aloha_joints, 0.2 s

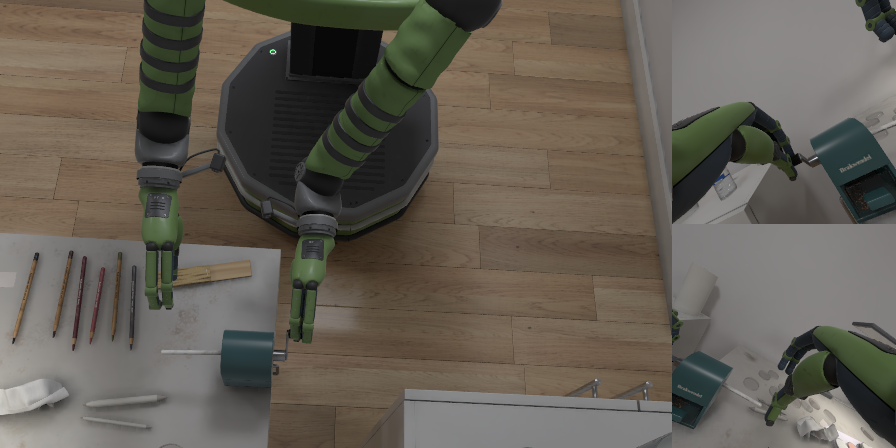R joints -24 47 -39 115 -9 -50 13, 755 -264 935, 58 1 -82, 82 -1 58, 60, tips 15 3 146, 23 78 144, 7 78 144. L joints -22 70 0 92 27 -69 -28, 794 -56 868, 73 0 -69, -69 0 -73, 12, tips 15 -28 147, 23 -54 143, 6 -55 144. Torso joints 477. Camera 1112 -75 2015, -40 5 -91, -3 100 7
[-0.386, 1.229, 0.007, 1.612, 0.464, -1.199, -0.490, 0.10, 0.015, -0.028, 0.147, 0.023, -0.054, 0.143, 0.006, -0.055, 0.144, -0.422, 0.817, -0.688, 2.006, -0.160, -0.864, 0.221, 0.51, 0.015, 0.003, 0.146, 0.023, 0.078, 0.144, 0.007, 0.078, 0.144, 0.477]

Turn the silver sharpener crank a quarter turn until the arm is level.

[-0.393, 1.331, -0.029, 1.593, 0.386, -1.394, -0.409, 0.00, 0.016, -0.038, 0.146, 0.022, -0.048, 0.141, 0.006, -0.050, 0.142, -0.448, 0.722, -0.717, 2.075, -0.200, -0.842, 0.210, 0.51, 0.015, 0.004, 0.146, 0.023, 0.078, 0.144, 0.007, 0.078, 0.144, 0.477]
